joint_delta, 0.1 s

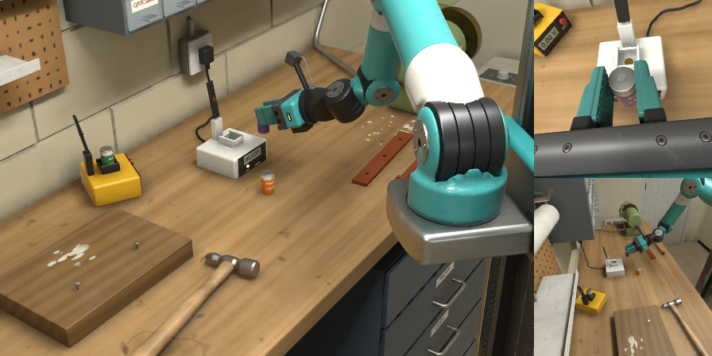R joints 92 64 100 -56 -28 122, 417 -655 143, 72 -60 -34, -64 -77 0, 24. Torso joints 841. Camera 638 830 853, -13 -86 -50, -99 16 -2

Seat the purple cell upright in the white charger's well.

R494503491506499508476
